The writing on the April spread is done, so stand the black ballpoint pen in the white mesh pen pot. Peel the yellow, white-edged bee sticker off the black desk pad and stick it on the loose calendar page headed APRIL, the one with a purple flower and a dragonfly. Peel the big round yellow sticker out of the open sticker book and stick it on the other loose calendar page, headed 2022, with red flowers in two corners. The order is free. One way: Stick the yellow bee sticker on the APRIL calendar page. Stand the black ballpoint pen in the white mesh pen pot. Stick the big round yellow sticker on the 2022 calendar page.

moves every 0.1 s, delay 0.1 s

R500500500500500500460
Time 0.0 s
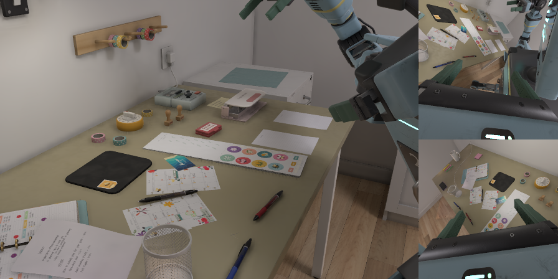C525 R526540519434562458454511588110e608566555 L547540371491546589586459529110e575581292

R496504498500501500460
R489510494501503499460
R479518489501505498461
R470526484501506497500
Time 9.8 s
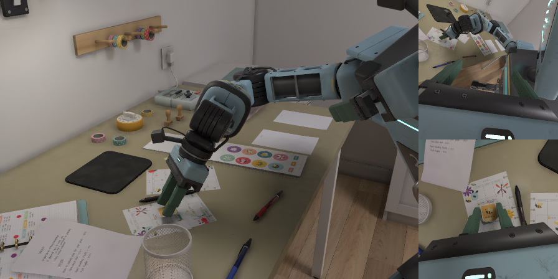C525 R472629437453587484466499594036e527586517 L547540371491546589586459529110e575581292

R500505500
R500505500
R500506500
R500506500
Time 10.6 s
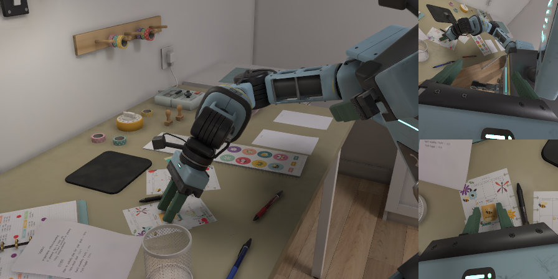C525 R472632437452586484466499594036e527587517 L547540371491546589586459529110e575581292

hold
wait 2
R500499500
R500499500500500500510
R500499500500500500506
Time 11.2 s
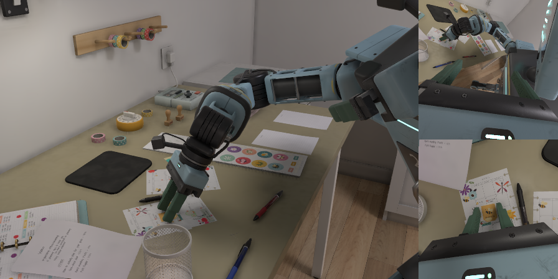C525 R472632437453587484466499594036e527587517 L547540371491546589586459529110e575581292

hold
hold
hold
R500499500
R500498500
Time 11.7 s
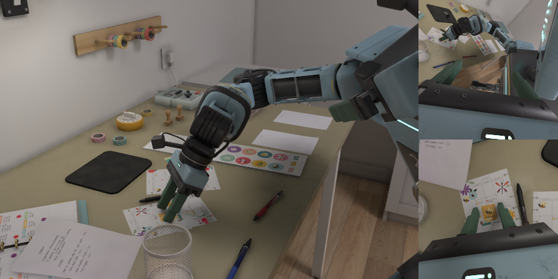C525 R472631437453587484466499594042e527587517 L547540371491546589586459529110e575581292

R500495500
R500493500
R500495500
hold
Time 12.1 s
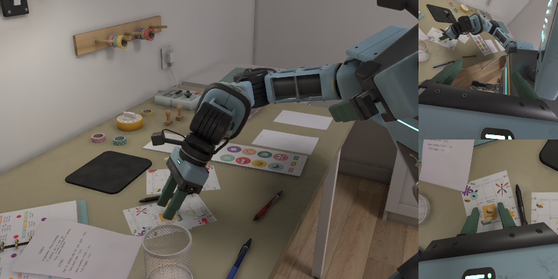C525 R472629437453587484466499594042e527586517 L547540371491546589586459529110e575581292

hold
R500500500500500500496
R502500501
R504500502500500500496
R505500502
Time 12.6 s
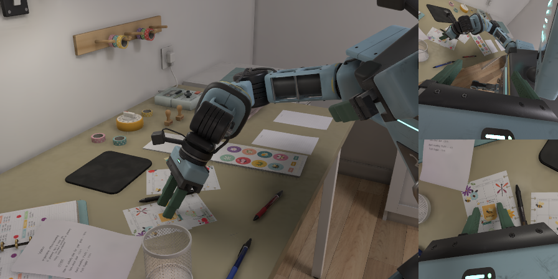C525 R472629438453587484466499594035e527586518 L547540371491546589586459529110e575581292

R505501502500500500496
R504503502
R502505501500500500496
R501506500
